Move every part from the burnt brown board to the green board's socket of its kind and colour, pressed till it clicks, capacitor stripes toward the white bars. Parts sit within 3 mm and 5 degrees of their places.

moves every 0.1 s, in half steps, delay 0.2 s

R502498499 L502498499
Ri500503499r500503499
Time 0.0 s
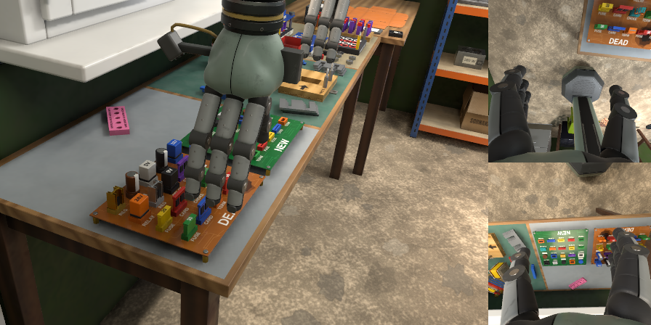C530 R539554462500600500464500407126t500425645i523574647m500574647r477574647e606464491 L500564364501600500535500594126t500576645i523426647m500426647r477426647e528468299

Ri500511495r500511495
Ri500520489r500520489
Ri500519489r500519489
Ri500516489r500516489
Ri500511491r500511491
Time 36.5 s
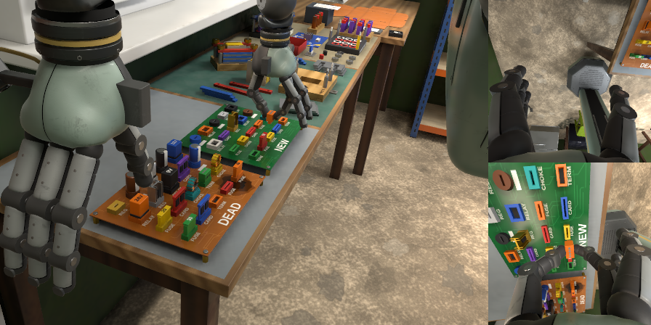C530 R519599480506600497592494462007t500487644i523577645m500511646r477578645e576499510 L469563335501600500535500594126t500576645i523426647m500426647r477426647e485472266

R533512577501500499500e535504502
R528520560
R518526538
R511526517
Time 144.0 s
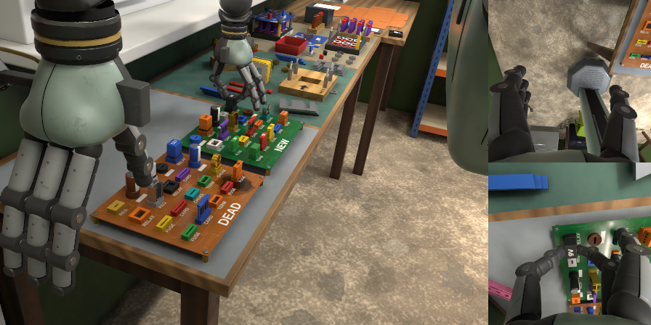C530 R495607517501600499592499460013t500486643i523577645m500516645r477578645e561501506 L469563335501600500535500594126t500576645i523426647m500426647r477426647e485471266

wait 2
R500496500t500516493m500474488
R500500500t500500499m500499500
Rt500499500m500499500
R501500499m500500499
R501500499t500499500
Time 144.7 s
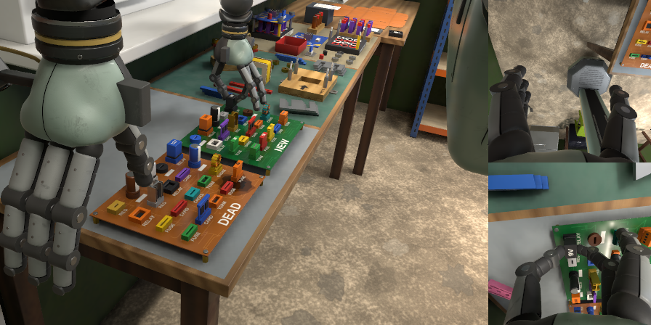C530 R495606517500600499592499460014t500485643i523577645m500517645r477578645e561501506 L469563335501600500535500594126t500576645i523426647m500426647r477426647e485471266

Rm500500499
R501496499m500499500
R500490497
R497476489
R493466476
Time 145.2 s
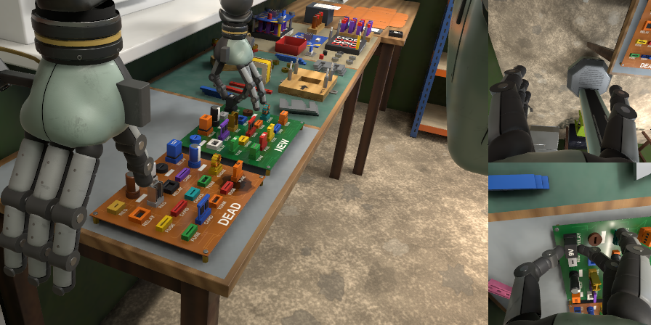C530 R495606517500600499592499460019t500483643i523577645m500520645r477578645e561501506 L469563335501600500535500594126t500576645i523426647m500426647r477426647e485471266

R481468446m500498500
R470480418t500498500i500509495m500500501r500509495
R463490405t500496501i500514492m500502501r500514492
R462496401t500496501i500514492r500516490e451498478
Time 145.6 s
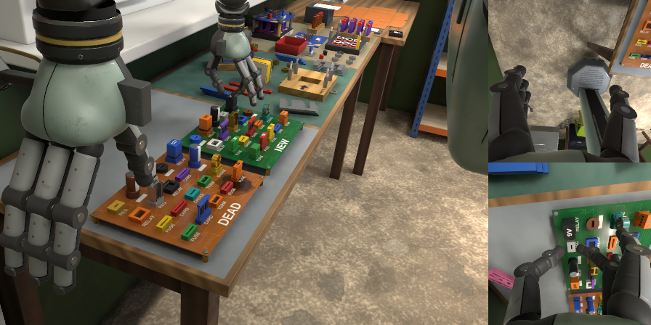C530 R492600509500600499592500460018t500483643i523578645m500518646r477578645e561499506 L469563335501600500535500594126t500576645i523426647m500426647r477426647e485471266

R463498399499500499500t500496501i500515490m500502500r500515490e442498472
R464498401t500497501i500512492e442498470
R463498402499498499500i500509493r500507494
R463498402r500504496
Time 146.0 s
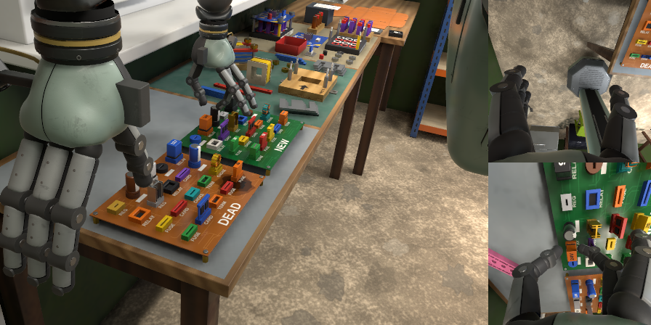C530 R484600488501600499592499460024t500479644i523595635m500520646r477597634e552498502 L469563335501600500535500594126t500576645i523426647m500426647r477426647e485471266

R462498401i500501499
R462498401i500504496
R462498401i500504496
R463498402i500504496
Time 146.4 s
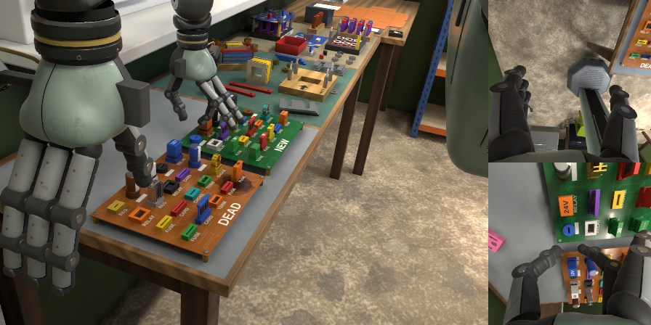C530 R476600466502600499592498461026t500478645i523599632m500521646r477602629e539498494 L469563335501600500535500594126t500576645i523426647m500426647r477426647e485472266

R463498399499498499500i500502498e438502440
R464500403e439504431
R467502409e447506434
R471506419
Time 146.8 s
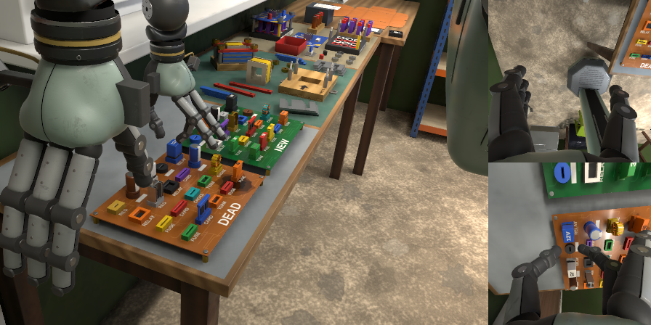C530 R469600447502600498592497462026t500478645i523599632m500521646r477602629e526500483 L469563335501600500535500594126t500576645i523426647m500426647r477426647e485471266

R478512443
R489522466i500503498
R497526486
R501520499i500504496
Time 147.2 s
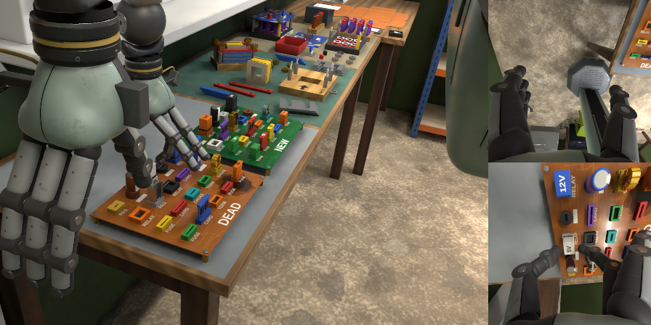C530 R462602429503600498592497462026t500478645i523599633m500521646r477602629e517501470 L469564335501600500535500594126t500576645i523426647m500426647r477426647e485472266

R501510501
hold
hold
hold
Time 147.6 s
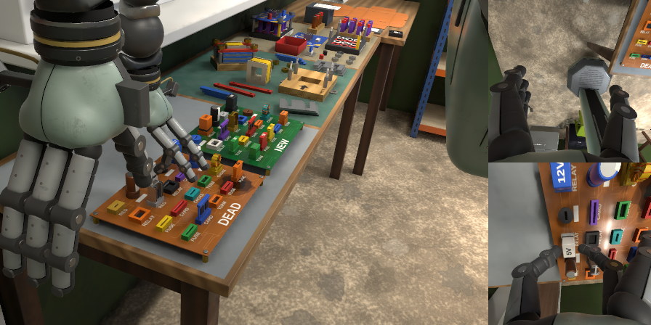C530 R461606428503600498592497462026t500478645i523602629m500521646r477602629e515504468 L469563335501600500535500594126t500576645i523426647m500426647r477426647e485472266

hold
hold
R504498504
hold
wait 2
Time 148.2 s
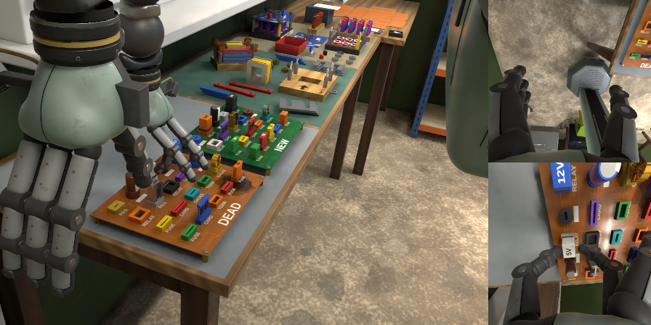C530 R461606429503600498592497462026t500478645i523603629m500521646r477602629e515504468 L469564335501600500535500594126t500576645i523426647m500426647r477426647e485472266

R503500500t500503500m500497500
R501502501t500504500m500496500
R501500501501500501500t500504500m500496500
Rt500504500m500496500
Rt500499500m500496500
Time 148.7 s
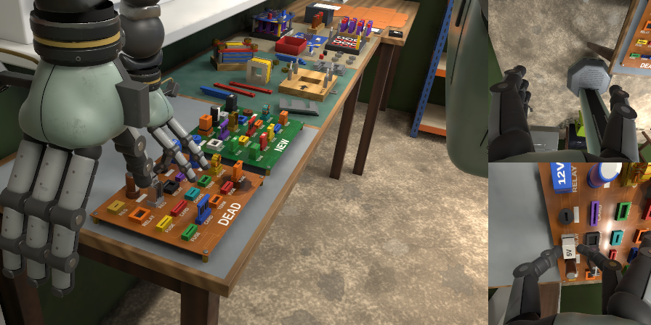C530 R461606429502600498592497462021t500480645i523603629m500518646r477602629e516505468 L469564335501600500535500594126t500576645i523426647m500426647r477426647e485472266

Rt500499500m500499500
Rt500512495i500497503m500482492r500499501
Rt500525488i500495504m500465480r500497503
Rt500533481i500494505m500455467r500494505
Rt500532482i500494505m500456468r500494505
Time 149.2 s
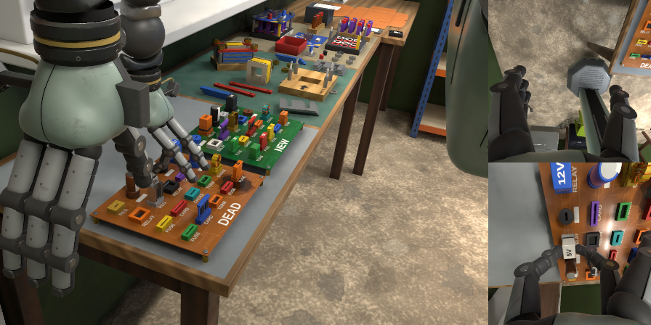C530 R461606429502600499592498462015t500482644i523602630m500514646r477602629e516504468 L469564335501600500535500594126t500576645i523426647m500426647r477426647e485472266

Ri500494505r500494505
R503492500i500493505r500494505
R503486500i500493505r500493505
R503480500i500493504r500493504
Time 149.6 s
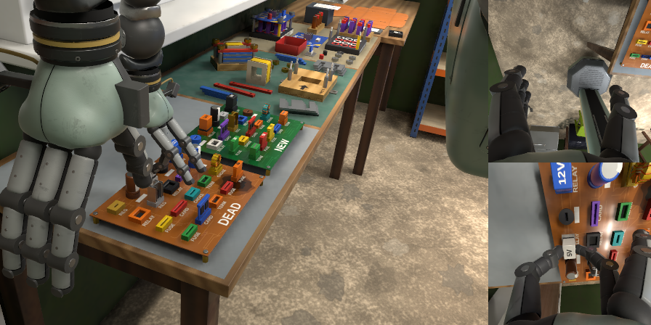C530 R461606429502600499592498462013t500483644i523595635m500514645r477596634e515505468 L469564335501600500535500594126t500576645i523426647m500426647r477426647e485472266

R503472500i500493504r500493504
R501464499i500493504r500493504
R504468501i500493504r500493504
R511470514i500494503r500493504e507472507
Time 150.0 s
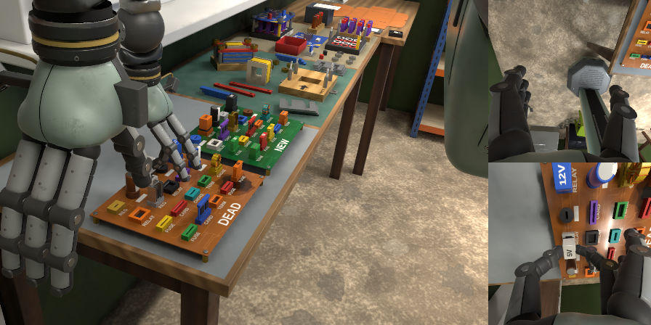C530 R461603429502600499592498462013t500483644i523586641m500514645r477587641e516503469 L469563335501600500535500594126t500576645i523426647m500426647r477426647e485472266

R519468529e517460520
R536472551499500499500e532468541
R551480570e546480559
R560488581499500496500
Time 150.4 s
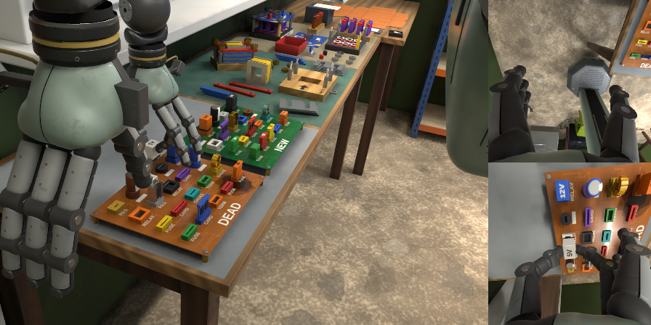C530 R464596432502600499592498462013t500483644i523579645m500514645r477579645e518497471 L469564335501600500535499594126t500576645i523426647m500426647r477426647e485471266

R563494584i500498501
R563500584499500496500
R561502583
R557510576497500497500
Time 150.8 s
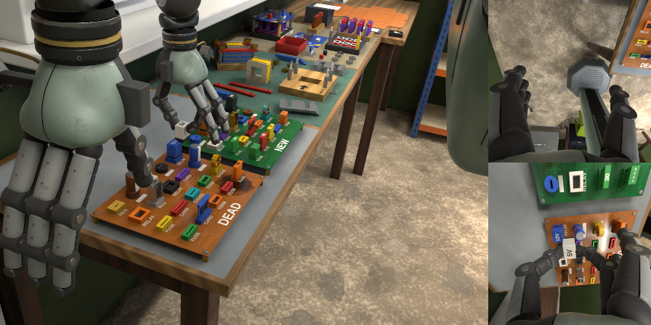C530 R476594450504600498592495462013t500484644i523578645m500514645r477579645e530493485 L469563335501600500535500594126t500576645i523426647m500426647r477426647e485471266

R552520567
R538532547e529510522
R522536529501500499500e511512509
R510530513e501518504
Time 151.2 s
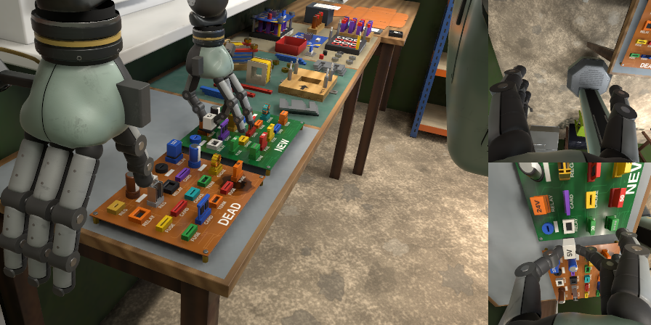C530 R487598466506600496592493462013t500484644i523577645m500514645r477579645e543495496 L469563335501600500535500594126t500576645i523426647m500426647r477426647e485472266

R504522501e494522500
R501510499e499512501
hold
hold
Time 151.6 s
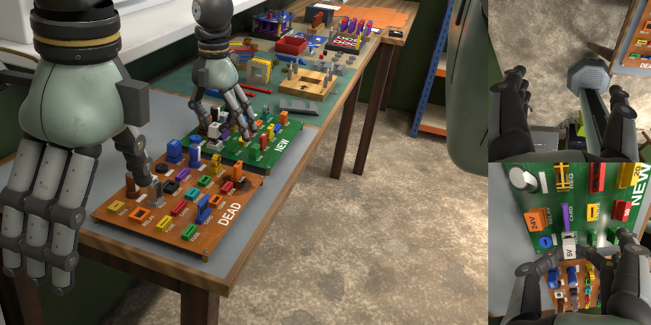C530 R489603468506600497592493462013t500484644i523577645m500514645r477579645e545498498 L469563335501600500535500594126t500576645i523426647m500426647r477426647e485471266

hold
hold
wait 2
R500500497
hold
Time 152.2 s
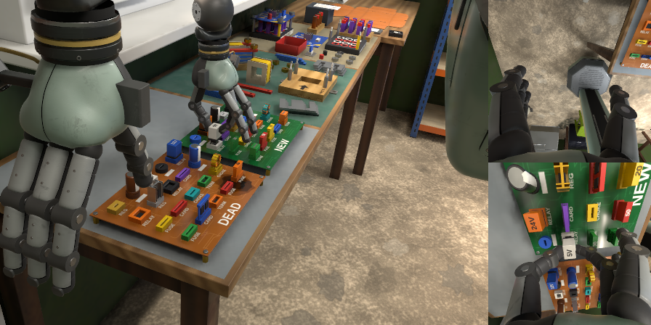C530 R489604468506600497592493462013t500484644i523577645m500514645r477579645e545499498 L469563335501600500535500594126t500576645i523426647m500426647r477426647e485472266

R501498499
hold
hold
hold
R503498503501498501500
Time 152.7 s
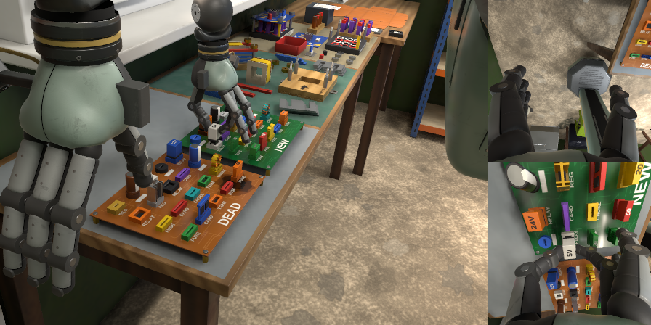C530 R489604468506600497592493462013t500484644i523577645m500514645r477579645e544499498 L469563335501600500535500594126t500576645i523426647m500426647r477426647e485472266

R503502503
R503508500
R503512500
R503512500
R503516500
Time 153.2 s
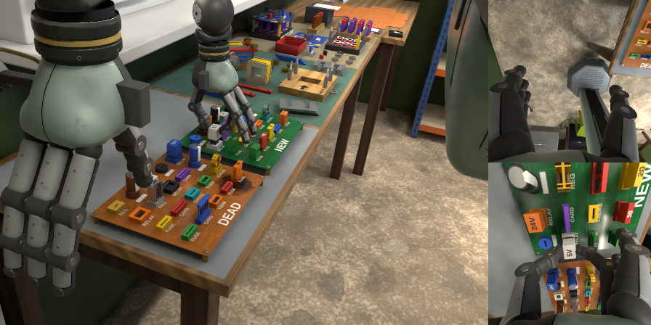C530 R489605468506600498593494463013t500484644i523577645m500514645r477579645e545499498 L469563335501600500535500594126t500576645i523426647m500426647r477426647e485472266

R500522500
R500526503
R500528503
R501524501
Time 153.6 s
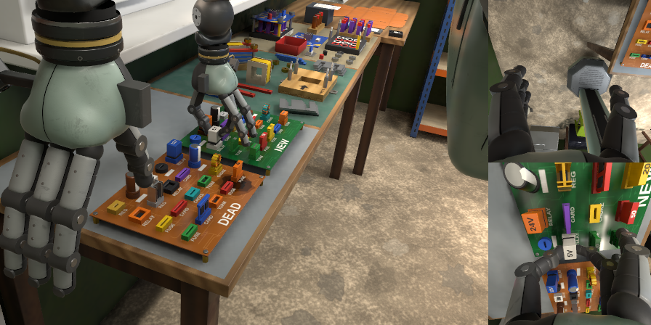C530 R489606468505600498593494463013t500484643i523577645m500514645r477579645e544500498 L469563335501600500535500594126t500576645i523426647m500426647r477426647e485472266

R501526501
hold
R501522501
R503516500
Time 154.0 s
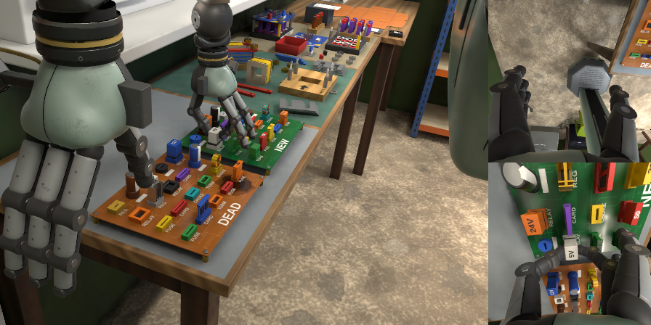C530 R488607468506600498593494463013t500487642i523577645m500517645r477579645e543501497 L469563335501600500535500594126t500576645i523426647m500426647r477426647e485472267

R503508500
R503502500
R503498500
R503498500
hold
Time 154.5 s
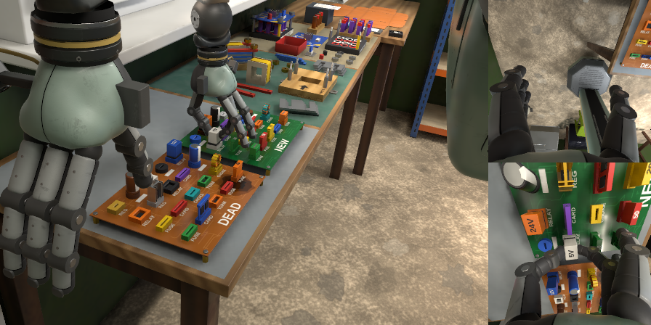C530 R489607468506600498593494463013t500486642i523577645m500516645r477579645e544501497 L469564335501600500535500594126t500576645i523426647m500426647r477426647e485472267

hold
R501496499501500504500
R501494499
R500494500501500504500
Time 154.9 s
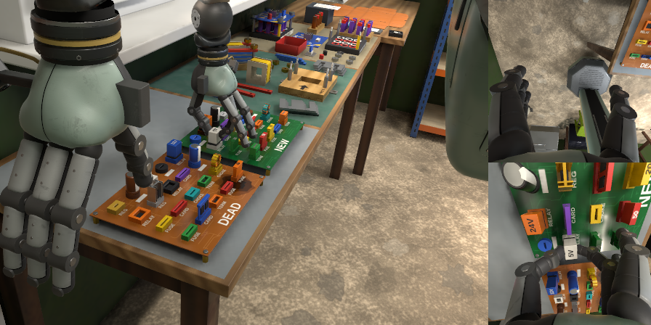C530 R489607468506600498593494463013t500486642i523577645m500516645r477579645e544500498 L469563335501600500535500594126t500576645i523426647m500426647r477426647e485472266

R500492500
hold
hold
R500496500t500523488m500464479
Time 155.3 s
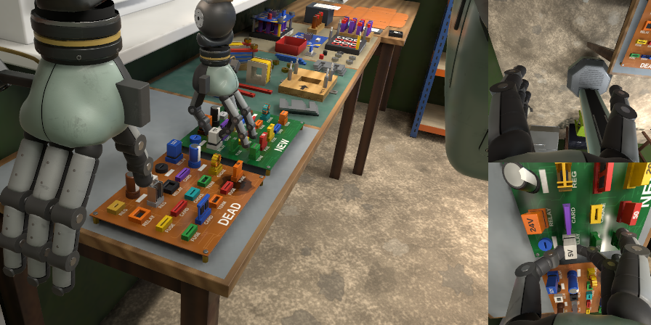C530 R489607468504600498593496463013t500485643i523577645m500515645r477579645e545500498 L469563335501600500535500594126t500576645i523426647m500426647r477426647e485472266

R500498500t500508497m500486495
Rt500499500m500499500
Rm500500499
Rt500499500m500500499
hold
R503496500t500498500m500501500
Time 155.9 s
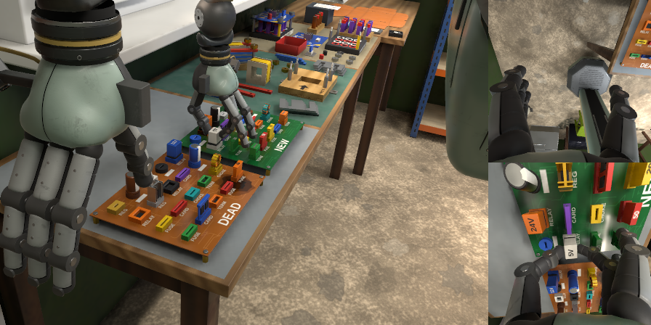C530 R489606468503600498593496463018t500483643i523577645m500519646r477579645e545500498 L469563335501600500535500594126t500576645i523426647m500426647r477426647e485472266

R501490499
R499476493
R496464482m500499500
R485464453i500502499r500502499
R475474426t500497501i500513493m500501501r500512493e455486468
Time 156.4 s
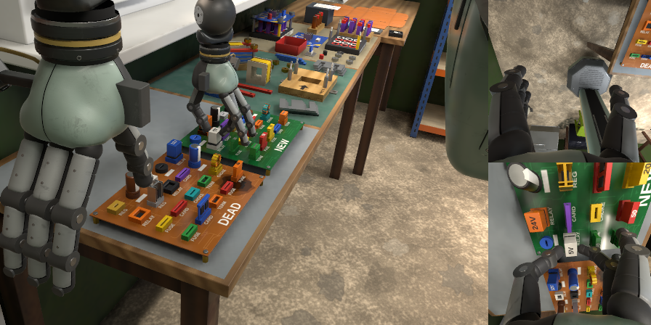C530 R488604468503600498593496463021t500482643i523577645m500520646r477579645e545499498 L469563335501600500535500594126t500576645i523426647m500426647r477426647e485472266

R473488418500502500500t500496501i500514492m500502501r500517490e447492460
R474502425i500514492r500516489
R481514446t500497501i500513491m500502500r500511492
R489524469500500503500i500510492r500504496
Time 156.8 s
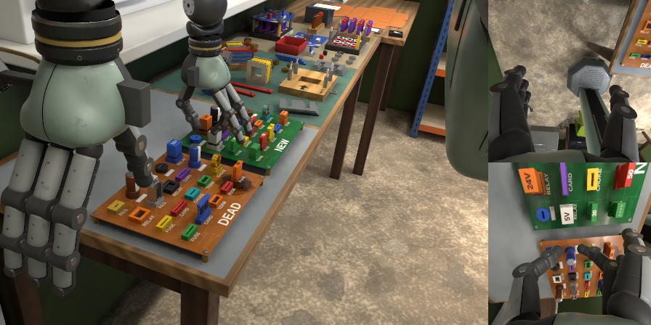C530 R485599457503600498593497463022t500480644i523584642m500520646r477585642e538496493 L469563335501600500535500594126t500576645i523426647m500426647r477426647e485472266

R499524487r500507494
R503518497i500504496r500504497
R503510500i500504496
Ri500504496r500503497
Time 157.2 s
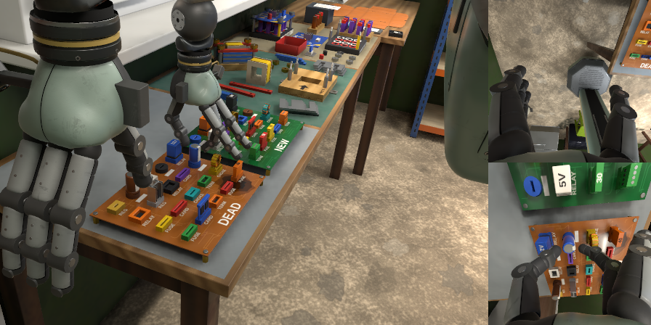C530 R481603446502600499592497462027t500477645i523598633m500522646r477597634e532499488 L469563335501600500535500594126t500576645i523426647m500426647r477426647e486473266

Rr500502498
hold
hold
hold
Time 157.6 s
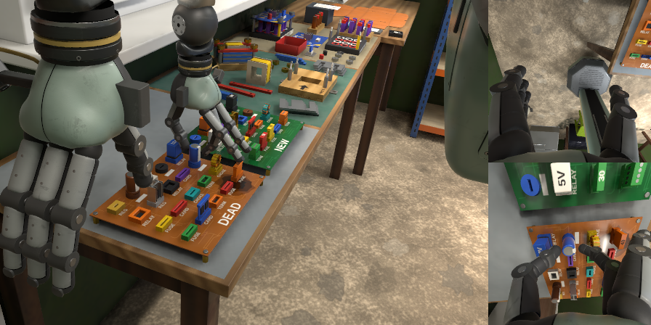C530 R481605446502600498592497462028t500477645i523597634m500522646r477601630e532500488 L469563335501600500535500594126t500576645i523426647m500426647r477426647e486473266

R501498501i500504497
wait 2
R504498501i500504496
hold
R503498500i500504497
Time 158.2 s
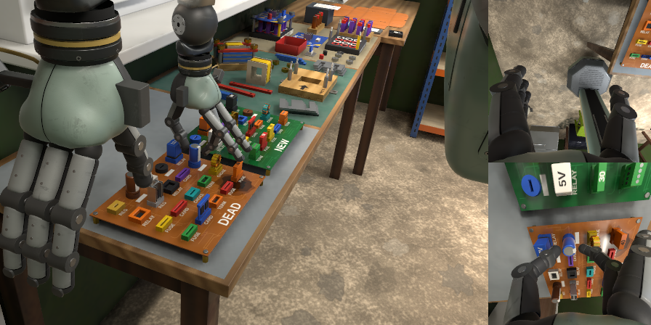C530 R481604446502600498592497462028t500477645i523599632m500522646r477602629e532500488 L469563335501600500535500594126t500576645i523426647m500426647r477426647e486473266

Rt500503500i500503497m500497500
R501500499t500505500m500495500
R501502501
Rt500499500m500495500
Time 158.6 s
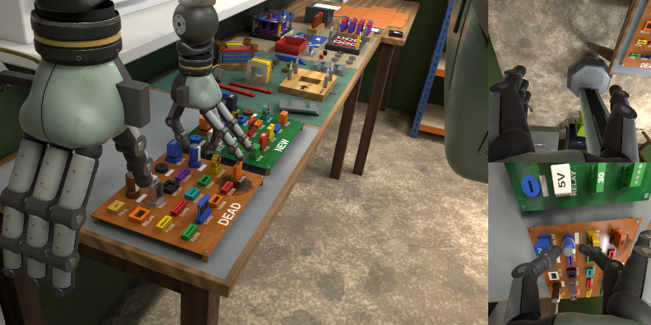C530 R481604447502600498592498462027t500477645i523601630m500522646r477602629e532500488 L469563335501600500535500594126t500576645i523426647m500426647r477426647e486473266

R503500500t500499500m500495500
Rt500507498i500499501m500490497r500499501
Rt500521491i500496504m500473486r500495504
Rt500532483i500494505m500459472r500494505
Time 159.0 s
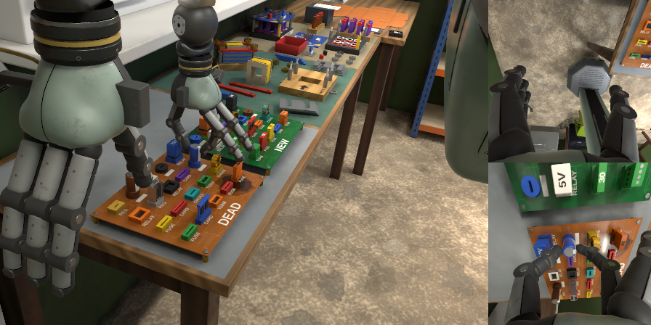C530 R481605447502600498592497462020t500479645i523602629m500517647r477602629e532500488 L469563335501600500535500594126t500576645i523426647m500426647r477426647e486473266

Rt500533481i500494505m500456468r500494505
Rt500533481i500494505r500494505
Rt500532482i500494505r500493505
Rt500528486i500493505m500461475r500493505
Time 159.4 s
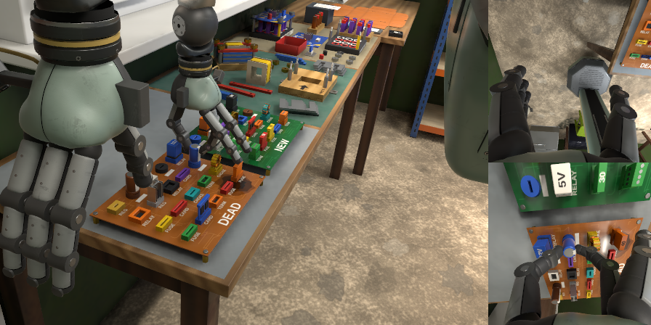C530 R481605447502600498592497462015t500482644i523598633m500515646r477598633e532500488 L469564335501600500535500594126t500576645i523426647m500426647r477426647e486473266

Rt500522490i500493505m500468482r500493504
R501494499t500516494i500494504m500476489r500493504
Rt500515494m500478490r500493504
R501496499500500500500t500516494i500499500r500493504
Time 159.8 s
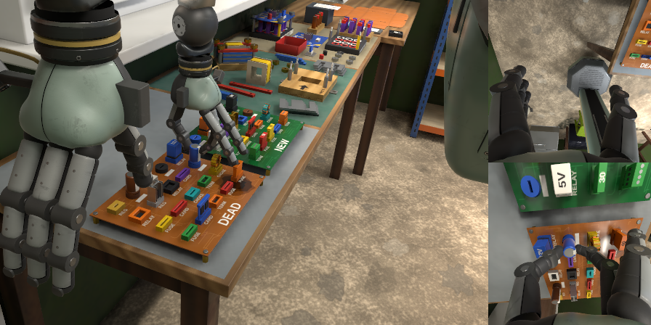C530 R481605447502600498592497462015t500482644i523591639m500515646r477590639e532500488 L469563335501600500535500594126t500576645i523426647m500426647r477426647e486473266

hold
Ri500500499
Ri500496502
R501492499i500494503
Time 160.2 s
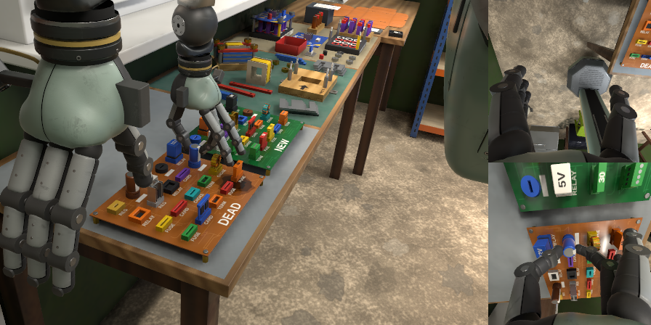C530 R481605447502600498592497462016t500482644i523586641m500515646r477581644e532500488 L469563335501600500535500594126t500576645i523426647m500426647r477426647e486473266

R501486499
R501480499t500518493i500496502m500475488
R501472499t500521491i500497501m500470484
R501468499t500524488i500497501m500466480
